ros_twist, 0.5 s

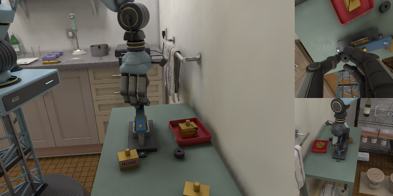R 638 7 111, 0 0 -100, -13 -99 0, 25, tips 0 -21 175, 30 8 174, 0 27 179, -30 9 175. Camera 819 -663 403, -21 90 -38, 98 20 -5

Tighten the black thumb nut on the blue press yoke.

twist: {linear: {x: 0.001, y: -0.001, z: 0.000}, angular: {x: -0.01, y: 0.01, z: -1.37}}
gripper: {position: 0.009}
thumb: {thumb_x: 0.000, thumb_y: 0.000, thumb_z: 0.000}
index: {index_x: 0.000, index_y: 0.000, index_z: 0.000}
middle: {middle_x: 0.000, middle_y: 0.000, middle_z: 0.000}
ring: {ring_x: 0.000, ring_y: 0.000, ring_z: 0.000}
